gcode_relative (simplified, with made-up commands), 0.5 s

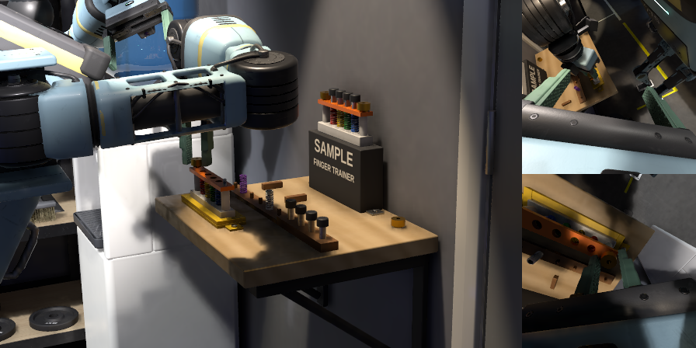R 395 43 83, 0 0 -100, -67 74 1, 29. L 341 197 260, -16 -77 -61, -80 47 -38, 110. Camera -46 -1386 443, 35 90 -25, 93 -37 -2

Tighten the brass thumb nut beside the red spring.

T1 G91 G1 X0.0 Y-0.1 Z0.0 A0.3 B-0.1 C11.1 S12.8
